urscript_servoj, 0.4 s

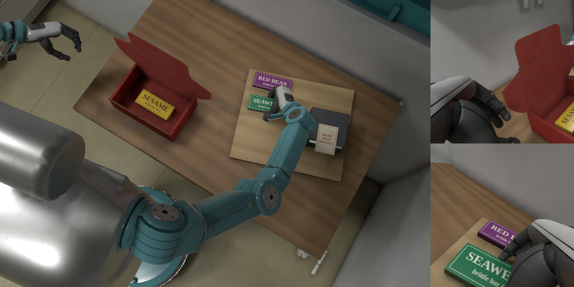R joints 41 35 -33 46 87 -47 -27, 564 -333 30, -7 39 -92, 98 19 0, 30, tips 15 15 125, 15 76 125, 6 44 72. L joints 7 40 6 113 78 -73 -7, 420 253 212, -5 -47 -88, -87 46 -20, 26, tips 15 -26 124, 21 -67 125, 4 -67 125. Torso joints 406. Base. Camera 34 -368 1328, 25 11 -96, 38 -92 0
servoj([0.7117, 0.6082, -0.5782, 0.8031, 1.5112, -0.8236, -0.4790]) # right
rq_move(175) # right
set_thumb([0.015, 0.015, 0.125]) # right
set_index([0.015, 0.076, 0.125]) # right
set_middle([0.006, 0.044, 0.072]) # right
servoj([0.1308, 0.6929, 0.1017, 1.9723, 1.3698, -1.2688, -0.1270]) # left
rq_move(186) # left
set_thumb([0.015, -0.026, 0.124]) # left
set_index([0.021, -0.067, 0.125]) # left
set_middle([0.004, -0.067, 0.125]) # left
set_torso([0.406])
set_base([0.000, 0.000, 0.0000])

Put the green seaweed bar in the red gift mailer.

servoj([0.5722, 0.7845, -0.6153, 1.2697, 1.3440, -0.7758, -0.0333]) # right
rq_move(215) # right
set_thumb([0.017, 0.040, 0.120]) # right
set_index([0.018, 0.051, 0.119]) # right
set_middle([0.006, 0.044, 0.067]) # right
servoj([0.1298, 0.6930, 0.1026, 1.9725, 1.3705, -1.2687, -0.1277]) # left
